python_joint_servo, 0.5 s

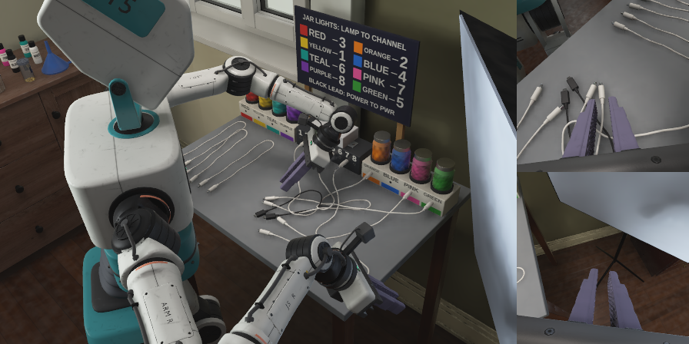R joints 115 88 -120 134 55 -60 -124, 471 -350 952, 65 0 -76, 0 -100 0, 17. L joints 85 19 -107 59 112 -107 25, 421 192 840, -61 16 -78, 26 96 0, 19. Torso joints 343. Base. Camera 120 -908 1801, 16 77 -62, 96 -27 -9
right.servo_j([2.009, 1.533, -2.086, 2.334, 0.964, -1.045, -2.167])
right.gripper.move(0.017)
left.servo_j([1.478, 0.325, -1.859, 1.038, 1.948, -1.867, 0.442])
left.gripper.move(0.019)
torso.move(0.343)
base.move(0.000, 0.000, 0.000)

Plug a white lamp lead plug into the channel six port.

left.servo_j([1.417, 0.408, -1.877, 1.215, 1.895, -1.774, 0.497])
left.gripper.move(0.021)
